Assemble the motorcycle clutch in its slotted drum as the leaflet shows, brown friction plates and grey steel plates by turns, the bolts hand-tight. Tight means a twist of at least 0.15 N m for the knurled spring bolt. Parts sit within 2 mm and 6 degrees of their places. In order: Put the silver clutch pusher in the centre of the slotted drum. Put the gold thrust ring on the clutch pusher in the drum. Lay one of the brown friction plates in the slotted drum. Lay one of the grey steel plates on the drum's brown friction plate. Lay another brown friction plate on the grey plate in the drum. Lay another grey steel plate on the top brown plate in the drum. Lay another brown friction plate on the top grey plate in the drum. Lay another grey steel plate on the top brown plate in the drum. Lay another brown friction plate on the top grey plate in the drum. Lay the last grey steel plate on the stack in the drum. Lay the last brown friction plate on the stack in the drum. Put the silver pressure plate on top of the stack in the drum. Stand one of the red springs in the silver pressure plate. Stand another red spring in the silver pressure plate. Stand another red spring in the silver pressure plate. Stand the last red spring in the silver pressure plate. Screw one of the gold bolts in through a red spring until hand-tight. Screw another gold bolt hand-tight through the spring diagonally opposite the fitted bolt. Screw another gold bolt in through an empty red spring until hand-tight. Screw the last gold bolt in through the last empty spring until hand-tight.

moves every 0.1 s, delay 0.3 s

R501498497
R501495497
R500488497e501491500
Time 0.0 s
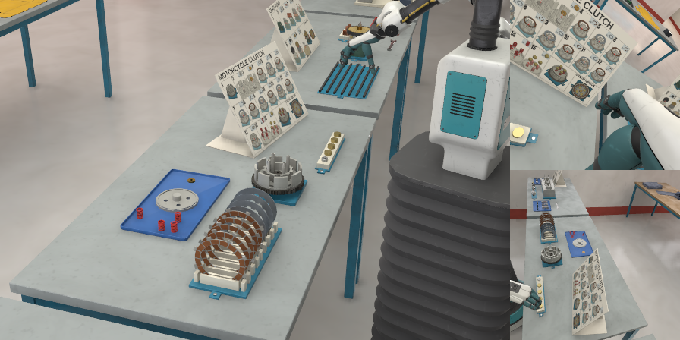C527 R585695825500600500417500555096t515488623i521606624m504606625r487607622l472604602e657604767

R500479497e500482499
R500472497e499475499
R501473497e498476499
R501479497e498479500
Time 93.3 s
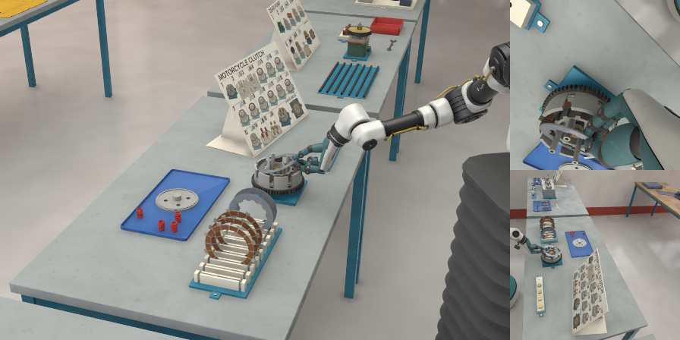C527 R530729716407528525526596487000t515540624i523552625m507553625r490543556l478542551e645680709

R501500499499500495500
hold
hold
hold
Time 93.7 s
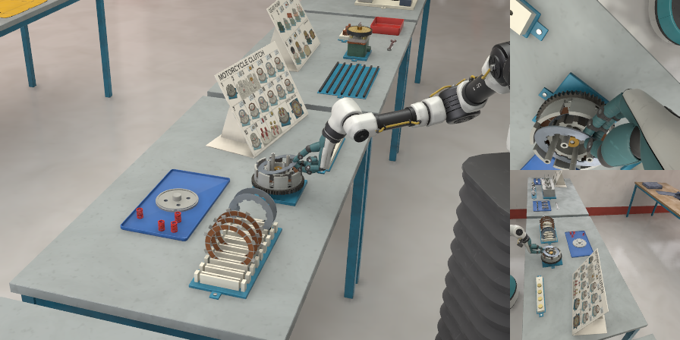C527 R530730716412541523539591485000t515541624i523552625m507553625r490543556l478542551e641680708

Rt501509497i499494498m499496498
R500498499t500499500i500499500m500499500
Rt500498500i500502500m500502500
Rt500496500i500505500m500505500
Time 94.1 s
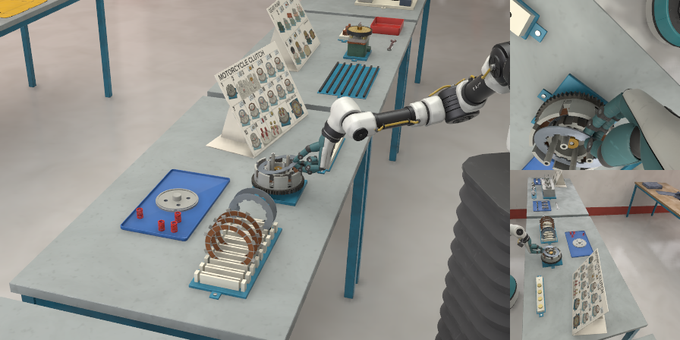C527 R530730716412542523539591484000t515540624i523552625m507552625r490543556l478542551e640680708

Rt500495500i500508500m500508500r500499502l500499501
Rt500494500i500507500m500509500r500498506l500500503
Rt500497500i500504500m500510501r500499504l500499504
Rm500510502r500497504l501498506
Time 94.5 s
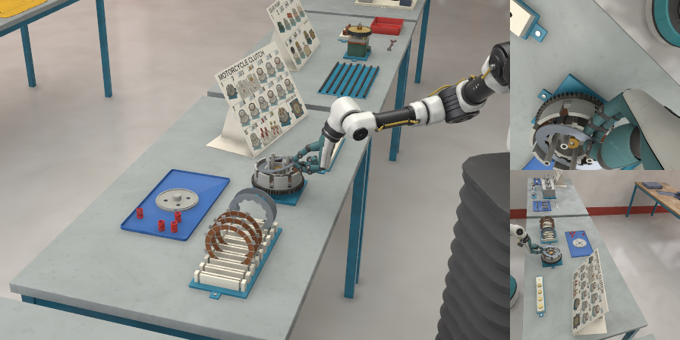C527 R530730716412542523539591484002t515537624i523555625m507553624r490543556l478542551e640679708

Rm500511503r500499505
R500500499m500511504l500499502
R501499499m500511504l500500502
R502499499r500500502
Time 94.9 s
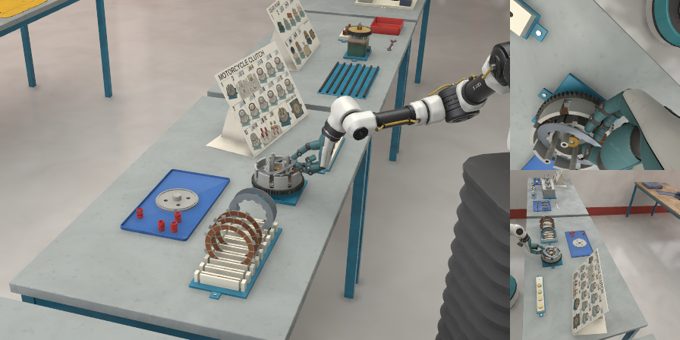C527 R530730716412542523539591485011t515533624i523560625m506557623r490540561l478540556e640679708

R503501498m500509503r500500501
R505502497m500506502
R507504496m500505502
R509505496m501504502
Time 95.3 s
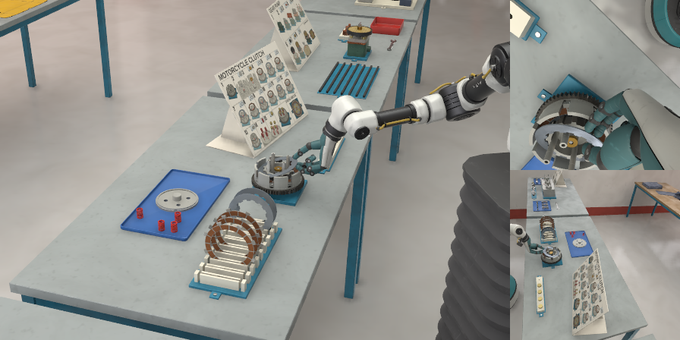C527 R531729716412542523540591484014t515533624i524561625m506563625r490540565l478539559e640678709

R511506496
R511506495m501503502
R510503495
R510501495m500496499
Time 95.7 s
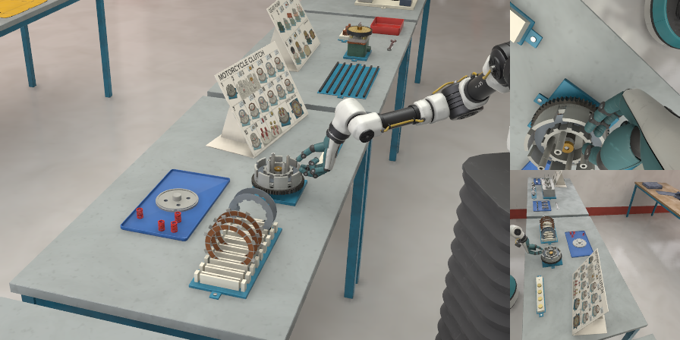C527 R534731714412542523539591484014t515533624i524561625m506563626r490540566l478540559e643678710

R508500496m500495498
hold
Rm500497499
hold
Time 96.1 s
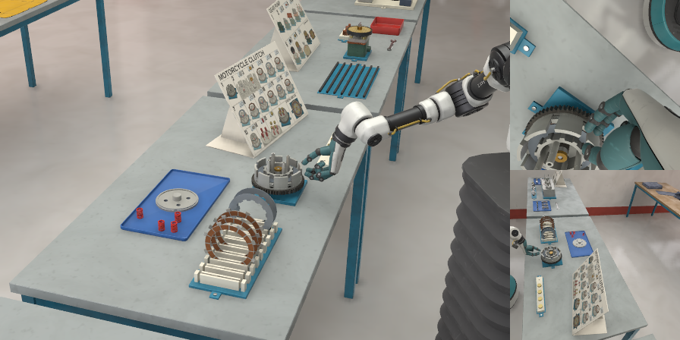C527 R538733713412542524539591484014t515533624i524561625m507564627r490540566l478540559e646676712

hold
R499496494495504499500t500498500i500502500m500502500
R498493487490508498500
R496489472483512497500
R494487458479514497500
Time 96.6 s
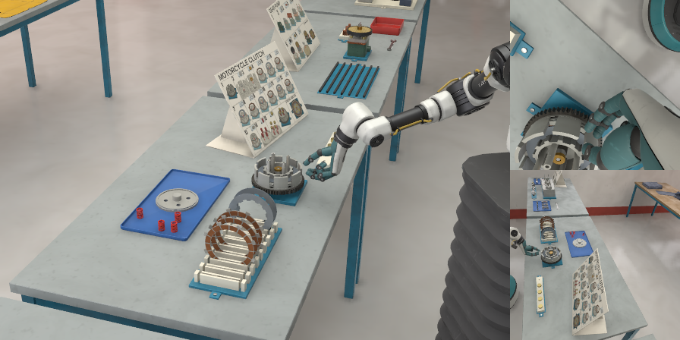C527 R539733713412542524539591484012t515533624i524561625m507560625r490540566l478540559e647675712

R493484444476514498500
R492483437476514498500
R489483435477513498500
R486484435478513497500
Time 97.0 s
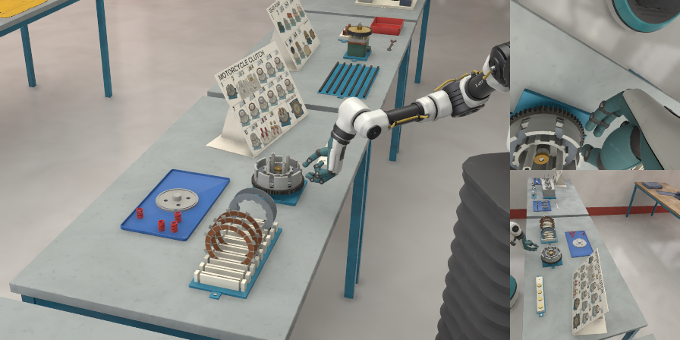C527 R538730701418551527537582457016t515531624i524562625m507562625r490540566l478540559e644676711

R481485436480513497500
R477486437481514496500
R472487439482515495500
R469488440484516494500
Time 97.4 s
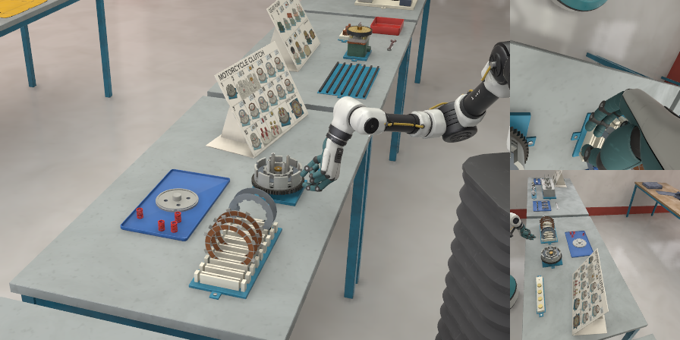C527 R534724676425562524529563428016t515531624i524562625m507562625r490540566l478540559e637689699

R466488442485516494500
R464489443486516494500
R462489446487516493500
R460490446487516492500
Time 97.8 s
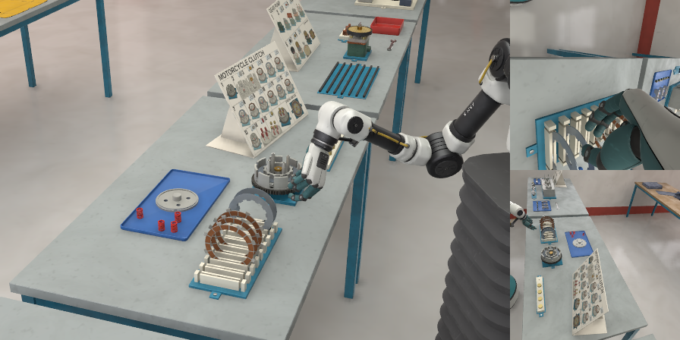C527 R523720652434572522516542411016t515531624i524562625m507562625r490540566l478540559e623701671

R459490447486517492500
R460491449486518492500
R465492456485518493500
R471494465486517494500
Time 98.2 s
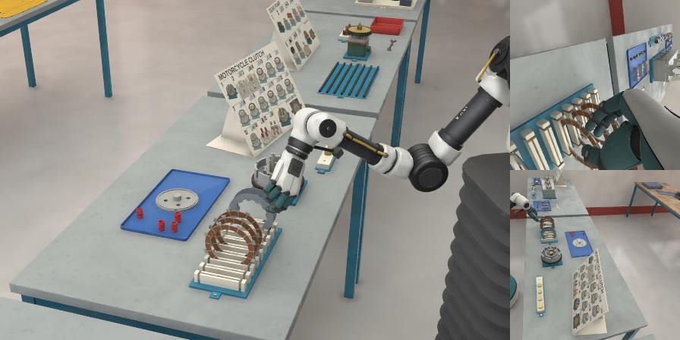C527 R508717631448583521499524403016t515531624i524562625m507562625r490540566l478540559e606697646

R482497478488514496500
R490498489490510498500
R497499497494506500500
hold
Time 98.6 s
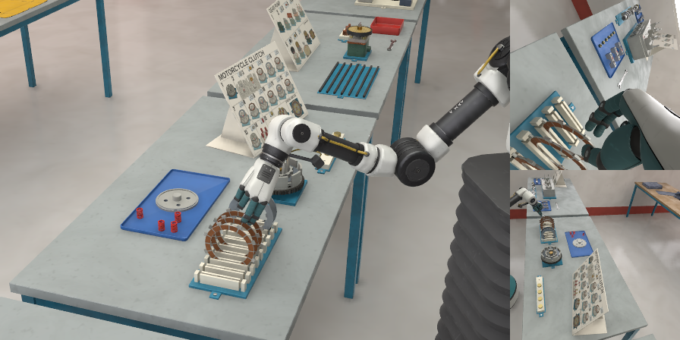C527 R495715614462591515478507403016t515531624i524563625m507562625r490540566l478540559e593687633

R501499500
hold
hold
hold
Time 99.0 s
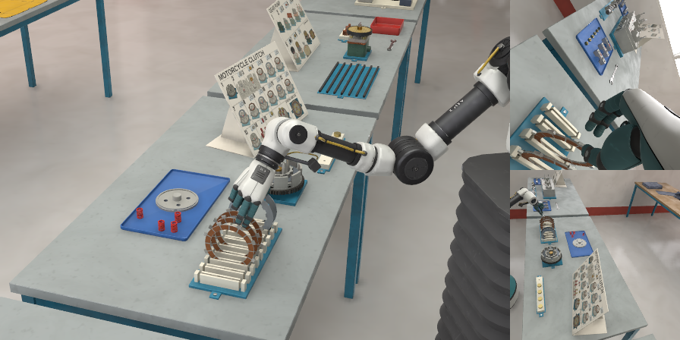C527 R493715612463592511471500404016t515531624i524562625m507562625r490540566l478540559e592685632

hold
R503498500
hold
R502499500
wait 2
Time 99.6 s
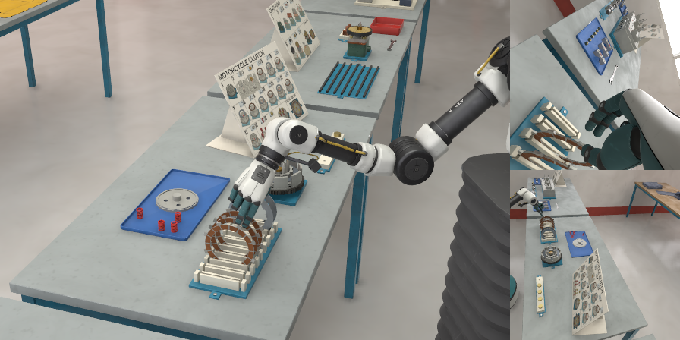C527 R493715612463592511471500404016t515531624i524562625m507562625r490540566l478540559e592686633

hold
R496507501
R491516503
R490521504500499499500
R492518502
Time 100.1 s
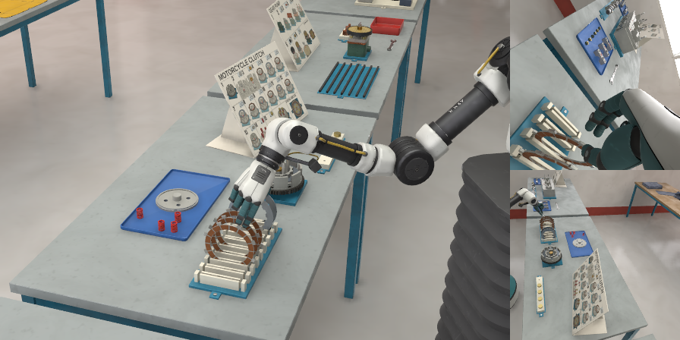C527 R493715612463592511471500404016t515531624i524562625m507562625r490540566l478540559e593686633

R497510501
R500502500
hold
hold
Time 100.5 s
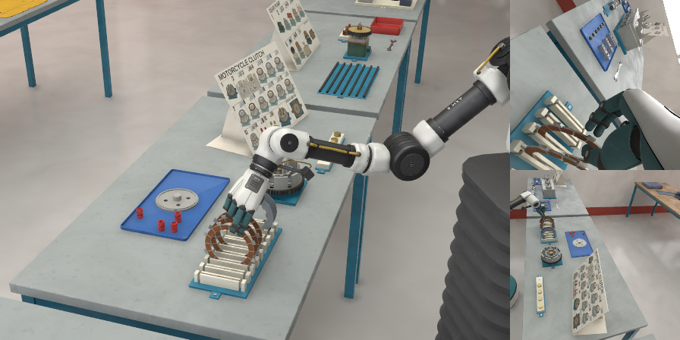C527 R490723614464593511471500404016t515531624i524562625m507562625r490540566l478540559e590683634

hold
R501499499t500505500i500495500m500495500
hold
Rt500505500i500495500m500494500
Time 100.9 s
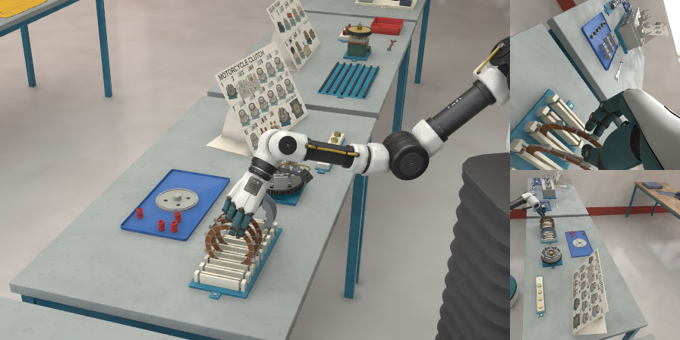C527 R489724614464593511471500404016t515531624i524563625m507562625r490540566l478540559e590683634

Rt500504500i500494500m500494500
Rt500504500i500495500m500494500
Rt500504500i500494500m500494500
Rt500501500i500498500m499499500
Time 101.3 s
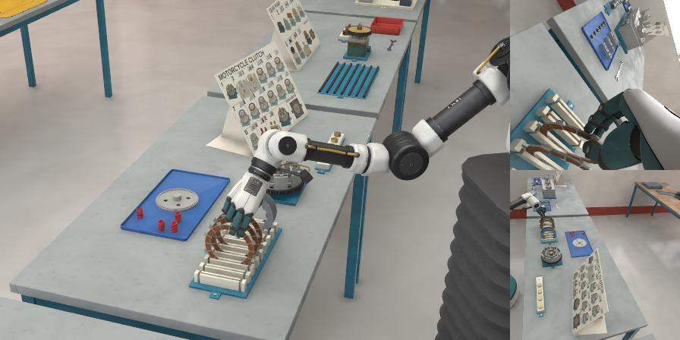C527 R489724614464593511471500404006t515536624i524557626m507557626r490540566l478540559e590683634

Rt501507497i499497498m499497497
Rt502514495i498494497m499494496r500500497l501500498
Rt502518493i498492496m499492495
Rt502516494r500500497l501501497
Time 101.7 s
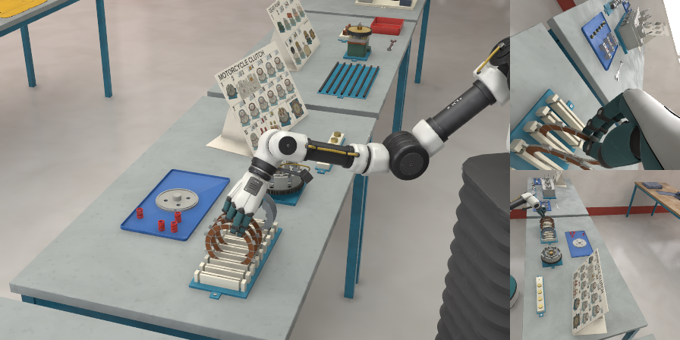C527 R489724614464593511471500404001t515537625i524553626m506553626r490540566l478540559e590683634

Rr500500497
R501495499r500500497l500500498
R501484499r500500497l500500498
R501469499
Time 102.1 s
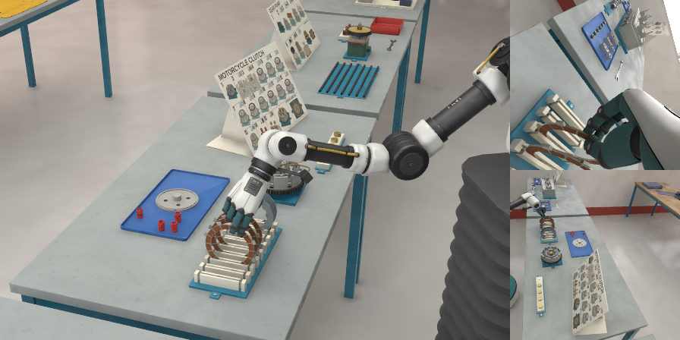C527 R489724614464593511471500404000t515539624i524553625m506553625r490540563l479540556e590683634

R501457499r500501497l500501498
R502452500
R502446501500500501500
R502440503500499502500r500501498l500501498
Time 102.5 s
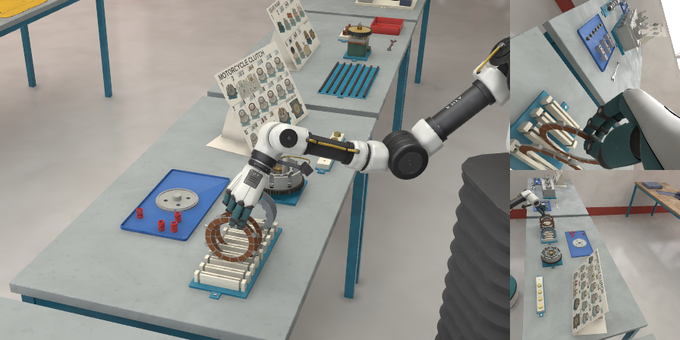C527 R489717614464593511471500404000t515539624i524553625m506553625r490540560l479540554e589683634

R504437507501498503500
R506440512501496504500
R508451519501494505500t501515494r499502499
R509464525502492507500
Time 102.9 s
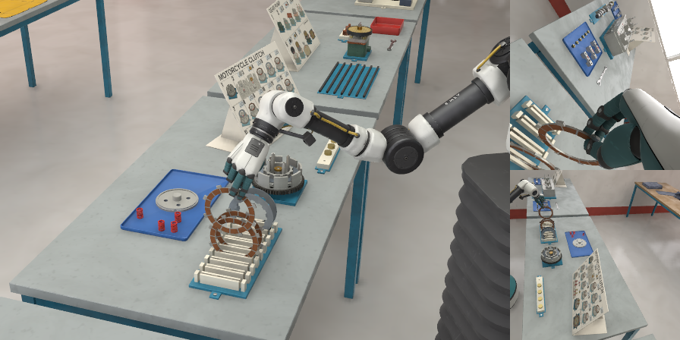C527 R489696615462592511472500404000t515539624i524553625m506553625r490541557l478542552e586679634

R511482531503490509500
R513497536503488511500
R517509542506486511500
R519515547509486511500
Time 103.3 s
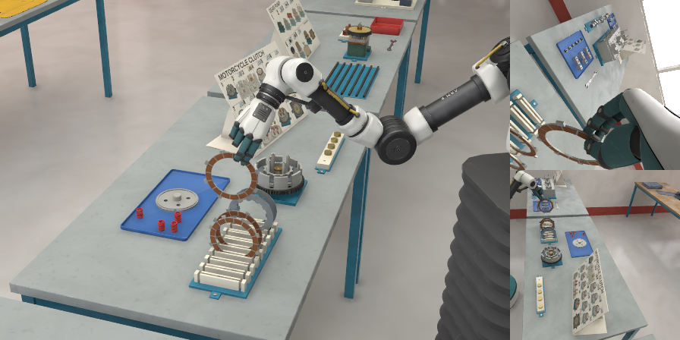C527 R492678623453588509481500402000t515539624i524553625m506553625r490543556l478542551e583675640

R520517547513486509500
R521518546515487508500
R521517544517488506500
R521516543517490505500
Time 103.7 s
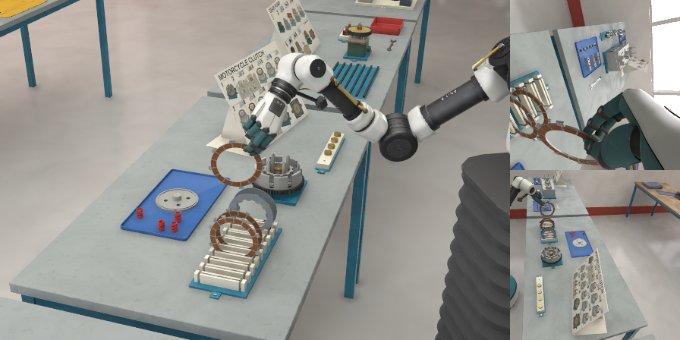C527 R497682640439579507498507400000t514539624i524553625m506553625r490543556l478542551e589682657

R521515541518491504500
R521515541519491504500
R521514539519491503500
R520514539519492503500
